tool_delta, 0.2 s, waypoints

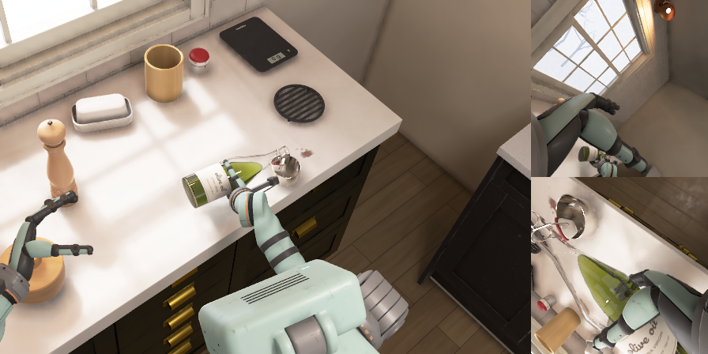R 61 1288 995, -44 0 90, 9 99 5, 78, tips 11 -9 103, 18 82 105, 4 81 106. L -183 846 540, 91 -8 40, 41 3 -91, 81, tips 13 10 103, 18 -89 104, 3 -89 105. Camera 1376, 10 79 61, 99 -12 0

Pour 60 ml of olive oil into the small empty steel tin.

R502499504500500507485t504535503i499476501m500479497 L500501500500500500500
